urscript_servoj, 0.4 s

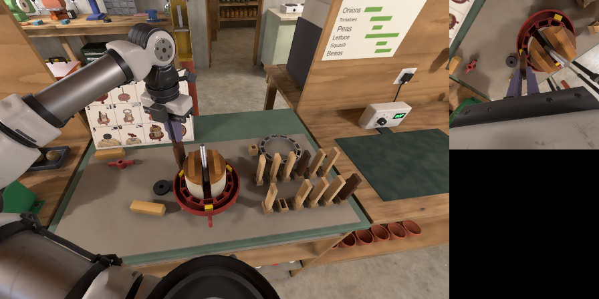R joints -70 105 69 113 67 102 -19, 646 69 1128, 0 0 -100, -50 -87 0, 11. Torso joints 676. Base. Camera 250 -11 1469, 69 -10 -72, -14 -99 0
servoj([-1.2140, 1.8413, 1.2122, 1.9754, 1.1743, 1.7761, -0.3277])
rq_move(230)
set_torso([0.676])
set_base([0.000, 0.000, 0.0000])

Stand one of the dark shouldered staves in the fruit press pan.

servoj([-1.2207, 1.8099, 1.2539, 2.0113, 1.2164, 1.7416, -0.3363])
rq_move(255)
set_base([0.000, 0.000, 0.0001])
